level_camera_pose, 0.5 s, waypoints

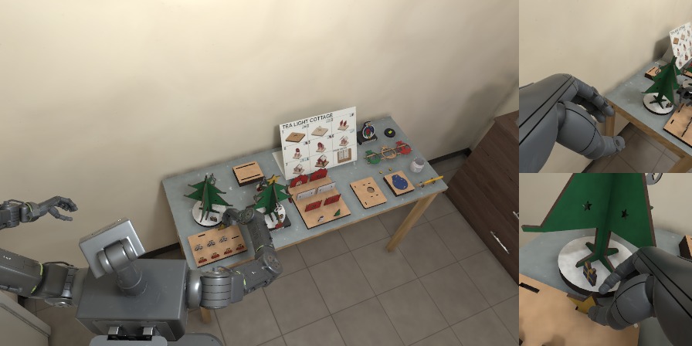R -75 1571 869, -47 86 -19, -37 0 93, 9, tips 13 24 105, 13 55 106, 6 37 62, -8 34 55, -18 32 50. L -593 1217 695, 64 76 -6, -9 0 -100, 27, tips 13 -20 105, 18 -59 106, 4 -59 105, -10 -59 102, -23 -61 92. Base. Camera 2436, 4 80 59, 100 -5 0
R481893467453586481463500593009t500500500i500500500m500500500r500500500l500500500 L352804424564576494491500400027t500500500i500500500m500500500r500500500l500500500 B500500500

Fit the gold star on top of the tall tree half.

R480896467454587481463500593006t500503500i500497500 Li500499499r500501500 B500501500
